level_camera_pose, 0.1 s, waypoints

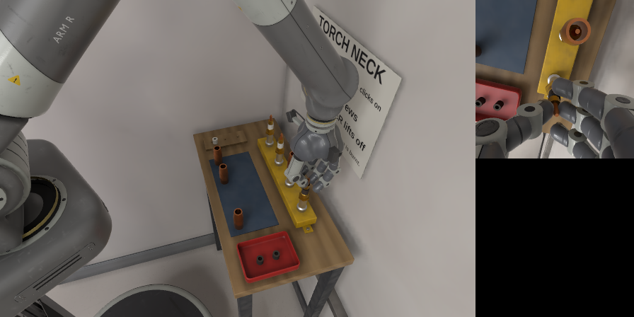R 156 591 482, 0 100 -1, 89 0 45, 3, tips 0 -13 175, 30 5 176, 0 14 179, -30 6 176. Base. Camera 1611, -2 73 69, 100 3 0
R539648371500600499589500545003t500500500i500500500m500500500r500500500 B500500500

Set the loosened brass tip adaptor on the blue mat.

R539648371499600500573501568000t500507497m500494497
